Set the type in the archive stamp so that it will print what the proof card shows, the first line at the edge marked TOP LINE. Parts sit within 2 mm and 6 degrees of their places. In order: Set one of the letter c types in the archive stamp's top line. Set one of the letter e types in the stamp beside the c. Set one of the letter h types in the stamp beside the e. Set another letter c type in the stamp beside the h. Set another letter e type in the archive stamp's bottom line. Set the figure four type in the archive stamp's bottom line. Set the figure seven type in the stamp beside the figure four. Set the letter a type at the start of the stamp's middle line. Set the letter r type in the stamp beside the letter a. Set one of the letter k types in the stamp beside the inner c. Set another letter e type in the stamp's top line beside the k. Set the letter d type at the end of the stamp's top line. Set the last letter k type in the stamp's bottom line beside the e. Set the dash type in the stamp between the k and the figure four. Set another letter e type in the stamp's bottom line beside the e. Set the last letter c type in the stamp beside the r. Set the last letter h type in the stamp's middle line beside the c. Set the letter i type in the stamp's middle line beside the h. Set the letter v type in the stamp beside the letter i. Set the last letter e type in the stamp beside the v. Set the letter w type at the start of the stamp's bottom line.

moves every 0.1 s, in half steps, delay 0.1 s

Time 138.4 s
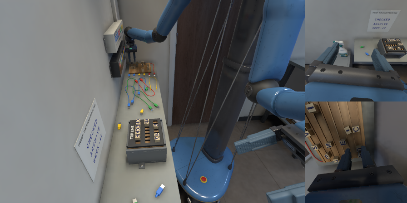C537 R457624566500600500400500493030e513558509 L542566286409542496503516599094e594574362

hold
R500500500
hold
R500502500
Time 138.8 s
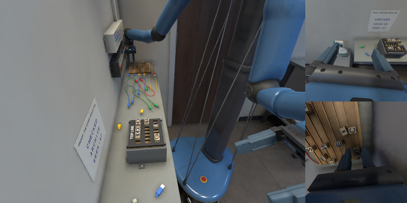C537 R455626566500600500400500493030e512557510 L542566286409542496503516599094e594574362

R500512500
R500522500
R500522502
R500516500500502500483
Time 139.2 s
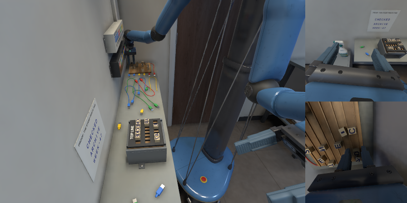C537 R455629566500600500400500493030e511557510 L542566286409542496503516599094e594574362

R500510500
hold
R500502500
hold
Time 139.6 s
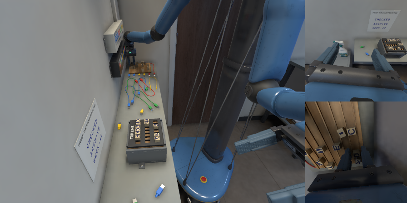C537 R455631566500600500400500494023e511556511 L542566286409542496503516599094e594574362

hold
R500500500
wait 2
R500488500
R500474500
R500460500
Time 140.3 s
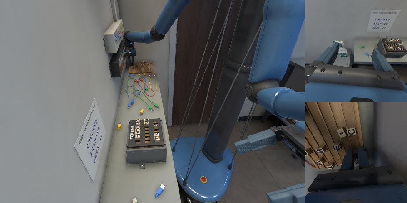C537 R455631566500600500400500494017e511556511 L542566286409542496503516599094e594574362

R507452497
R534456493
R562466484
R576480461
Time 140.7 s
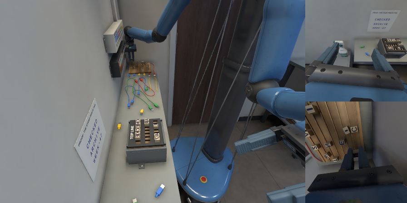C537 R458621565500600500400500494017e515559508 L542566286409542496503516599094e594574362

R572488437
R548492416
R521494400
R506494393
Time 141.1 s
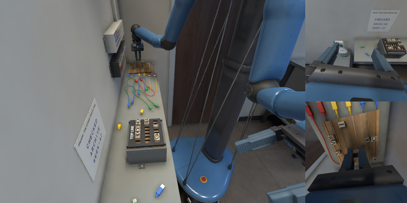C537 R472618553499600500400499494017e528569495 L542566286409542496503516599094e594574362

R504494393
R506492393
R506492393
R506492391
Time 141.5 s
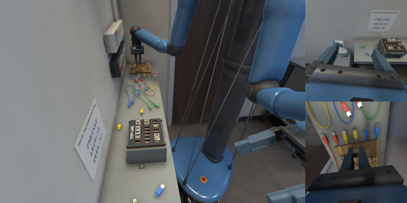C537 R474616529500600501400500494017e537573482 L542566286409542496503516599094e594574362

R506492391
R504492391
R504492393
R504494393
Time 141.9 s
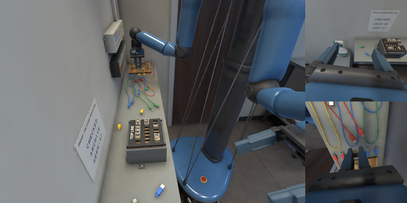C537 R475614505500600501400500494017e546574474 L542566286409542496503516599094e594574362

R504494393
R506492393
R506492393
R504494391
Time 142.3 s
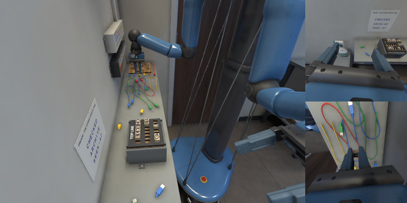C537 R476612482500600501400500494017e553574472 L542566286409542496503516599094e594574362

R504494391
R504494391
R504496393
R504496393
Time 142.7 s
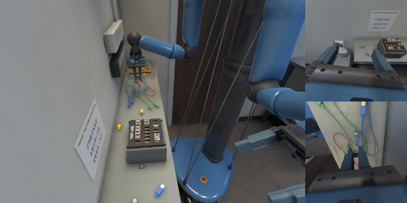C537 R478610458500600501400500494017e553574473 L542566286409542496503516599094e594574362

R504496391
R504498391
R502496390
R498494389
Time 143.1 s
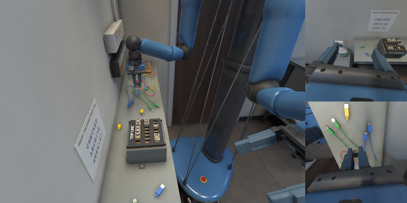C537 R479610434500600501400500494017e546574470 L542566286409542496503516599094e594574362

R494490391498500502500
R492488390
R494486391
R500486392
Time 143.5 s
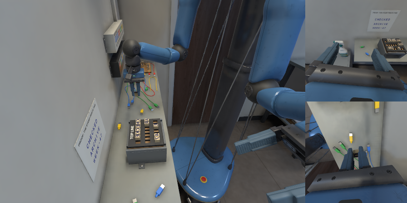C537 R478608411499600500400499494017e536573461 L542566286409542496503516599094e594574362

R504486393498502498500
R508488393
R510490394
R512494392
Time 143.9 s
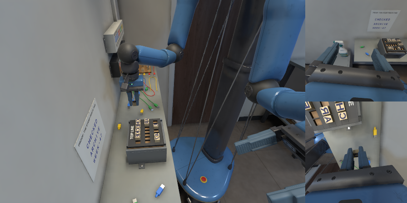C537 R479605387500600500400500495017e528568446 L542566286409542496503516599094e594574362

R514498393
R514498395
R513498397
R512500402
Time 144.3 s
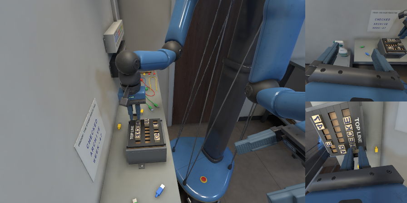C537 R482604363500600500400500495017e523559430 L542566286409542496503516599094e594574362

R512502411
R508506430
R505508454
R503504478
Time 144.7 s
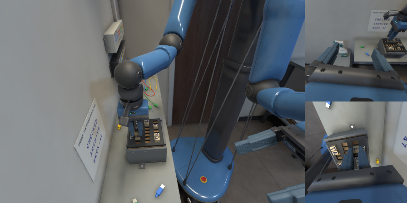C537 R484605344500600500400500495017e520548415 L542566286409542496503516599094e594574362

hold
hold
hold
R500514500
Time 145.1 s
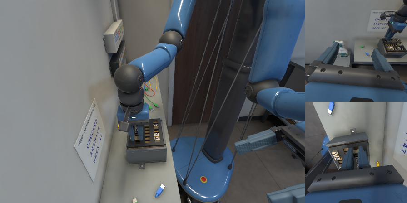C537 R485606341500600500400500495017e520546413 L542566286409542496503516599094e594574362

R500526500
R500522500
R500514500
R500512502
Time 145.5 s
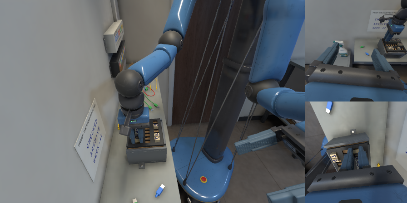C537 R485610341500600500400500495017e520546413 L542566286409542496503516599094e594574362

R500510502
R500506500
hold
hold
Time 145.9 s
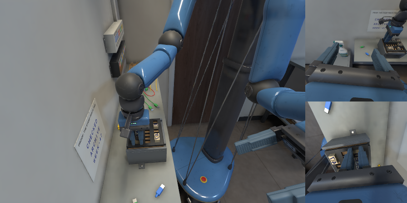C537 R485612341500600500400500495017e520545412 L542566286409542496503516599094e594574362

R500502500
R500506500500500500510
R500504500500500500508
hold
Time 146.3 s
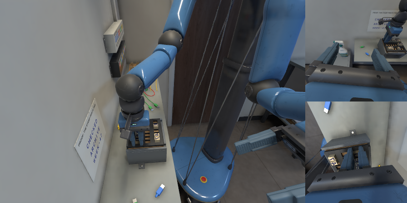C537 R485613341500600500400500495017e520545412 L542566286409542496503516599094e594574362

hold
R500496502
R500478502
R500462510500498500505
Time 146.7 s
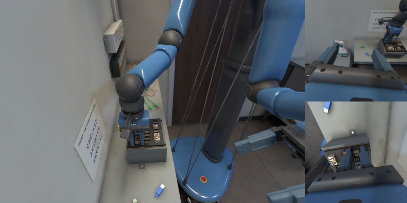C537 R484612341500600500400500495025e520545412 L542566286409542496503516599094e594574362

R495466542500496500500
R490480576500494500500
R488492600500490500500
R487500610502484500500
